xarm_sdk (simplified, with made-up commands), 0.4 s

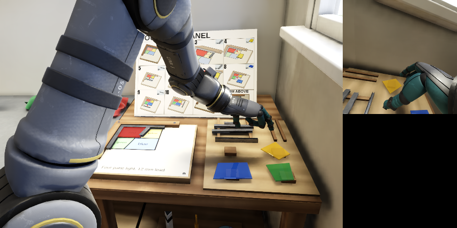R 461 -280 950, 41 -30 -86, -39 -91 13, 47, tips 13 -1 105, 13 80 106, 6 36 62. Base. Camera -120 -180 1269, 88 16 -44, 14 -99 -7
arm.set_servo_cartesian([461.1, -279.9, 949.9, 171.6, -29.5, -19.1])
arm.set_gripper_position(495)
arm.move_thumb(13.1, -1.4, 104.9)
arm.move_index(12.7, 80.1, 105.5)
arm.move_middle(5.5, 36.3, 62.2)
base.move(0.0, 0.0, 0.0)

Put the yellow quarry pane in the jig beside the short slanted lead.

arm.set_servo_cartesian([447.9, -328.3, 930.1, 185.7, -30.8, -51.3])
arm.set_gripper_position(500)
arm.move_index(12.7, 80.3, 105.5)
arm.move_middle(5.5, 36.1, 61.7)
